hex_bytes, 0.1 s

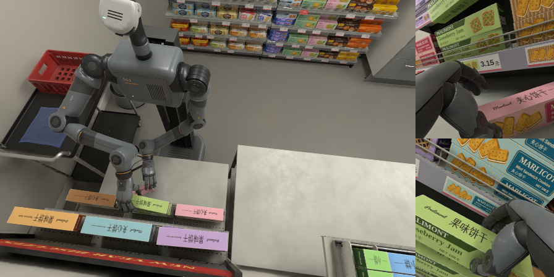R -306 920 147, 16 96 -22, -14 -20 -97, 48, tips 16 14 124, 26 78 125, 6 77 124, -15 77 120. L -352 1177 293, -17 78 -61, -48 47 74, 66, tips 17 -6 124, 27 -88 125, 6 -88 125, -16 -88 121. Base. Camera 1254, 1 89 45, 100 -1 0

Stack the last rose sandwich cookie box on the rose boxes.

800800800800800800A888008008008008008008008008008008008008BB80082D71D8747A24FA800800800800800800800800800800800800800800800
